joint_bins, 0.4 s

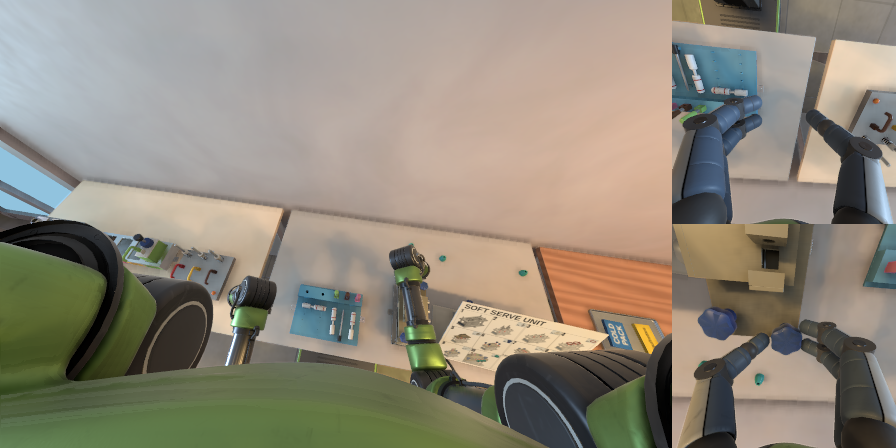R joints -12 -9 100 -39 -91 -89, 405 -223 138, 0 1 -100, -17 99 1, 33, tips 0 -25 145, 12 25 147, -12 25 147. L joints 2 -43 137 -40 -92 -94, 198 295 238, 0 0 -100, 0 100 0, 48, tips 0 33 145, 12 -32 146, -12 -32 147. Torso joints 838. Base. Camera 97 11 1022, 50 8 -86, 16 -99 0

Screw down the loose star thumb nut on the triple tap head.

132 127 134 141 126 122 204 128 101 128 128 155 128 128 155 128 128 128 128 128 128 128 98 128 128 128 128 128 128 128 128 128 128 128 128 128
